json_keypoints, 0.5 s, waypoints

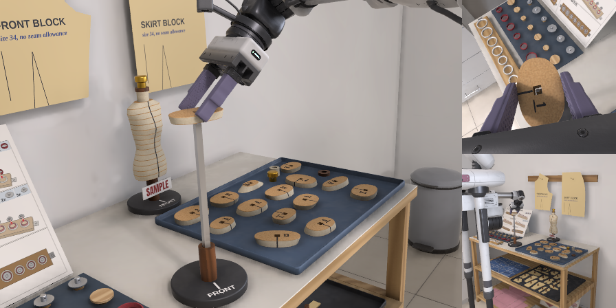R 658 449 1066, 12 69 -71, 98 -17 0, 53. Base. Camera 69 839 1213, 76 -58 -30, -62 -78 -5
{"arm": {"points": [643.8, 366.0, 1151.3, 621.9, 455.5, 1066.2, 694.2, 442.8, 1065.9]}, "base": [0.0, 0.0, 0.000]}

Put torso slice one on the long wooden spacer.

{"arm": {"points": [644.2, 367.2, 1081.8, 624.1, 456.4, 996.7, 692.9, 444.3, 996.3]}}
